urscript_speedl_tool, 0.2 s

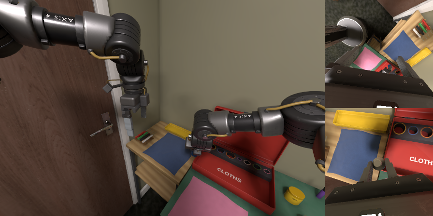R 175 478 472, 13 82 55, 97 0 -23, 34. L -90 249 374, 0 100 0, 22 0 98, 110. Base. Camera 612, 0 45 89, 100 0 0

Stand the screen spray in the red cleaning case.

speedl(in_tool([0.096, 0.188, 0.068, -0.33, -0.02, 0.49]), a=5) # right
rq_move(185) # right
speedl(in_tool([0.000, 0.000, 0.000, 0.00, 0.00, 0.00]), a=5) # left
rq_move(0) # left
set_base([0.000, 0.000, 0.00])
